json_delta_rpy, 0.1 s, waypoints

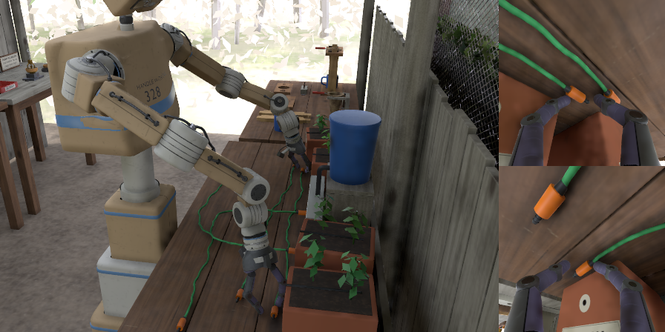R 478 -367 21, 25 -29 -92, 75 66 0, 36, tips 0 -26 146, 0 26 147. L 498 467 18, 26 29 -92, -74 67 0, 35, tips 0 26 146, 0 -26 146. Base. Camera 588 -1269 809, -16 90 -41, 98 17 0

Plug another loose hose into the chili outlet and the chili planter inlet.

{"right": {"position": {"x": -17.9, "y": 6.8, "z": -4.8}, "rotation": {"roll": 0.1, "pitch": -0.2, "yaw": -17.5}, "grip": 0.29, "thumb": {"thumb_x": 0.0, "thumb_y": -0.1, "thumb_z": 0.0}, "index": {"index_x": 0.0, "index_y": -0.2, "index_z": 0.1}}, "left": {"position": {"x": -13.5, "y": -6.9, "z": -1.5}, "rotation": {"roll": -0.1, "pitch": 0.1, "yaw": 17.1}, "grip": 0.29, "thumb": {"thumb_x": 0.0, "thumb_y": -0.1, "thumb_z": 0.0}, "index": {"index_x": 0.0, "index_y": -0.3, "index_z": 0.1}}, "base": {"forward": -0.1, "left": 0.0, "turn_left": 0.0}}
